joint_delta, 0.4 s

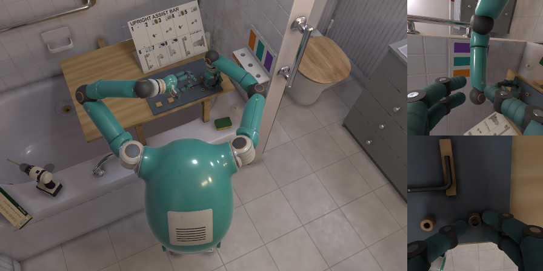R joints 111 50 -66 73 -96 97 -64, 631 -164 831, 4 -6 -100, 36 -93 7, 18, tips 0 -18 145, 12 17 147, -12 17 147. L joints 128 68 -34 135 -91 66 -126, 364 -30 1184, 46 -80 -39, -20 34 -92, 22, tips 0 20 145, 12 -19 146, -12 -19 146. Torso joints 338. Base. Camera -615 2 2329, 52 -5 -85, -7 -100 2

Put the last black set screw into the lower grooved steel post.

R500500500500500500500486t500508500i500492500m500492500 L500500500500500500500501t500500500i500500500m500500500
